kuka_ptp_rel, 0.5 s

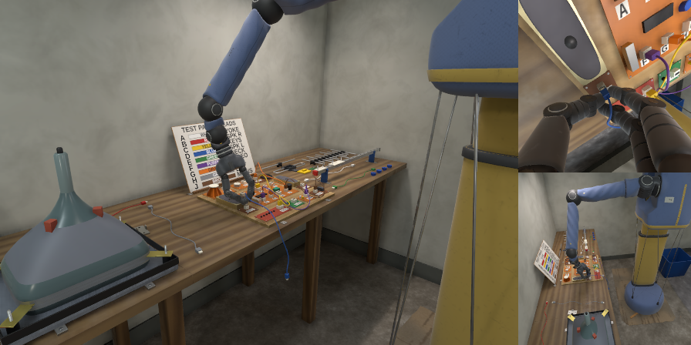R joints 52 85 -108 87 -47 21 -65, 291 -733 782, -22 36 -91, -87 36 35, 0, tips 0 -10 175, 15 14 179, -15 -1 173. Torso joints 921. Base. Camera 960 194 1232, -59 -75 -29, -78 62 0

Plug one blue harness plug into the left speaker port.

PTP_REL {A1 -0.49, A2 -0.51, A3 -0.13, A4 -0.51, A5 0.65, A6 0.13, A7 0.11}
GRIP(0.6)
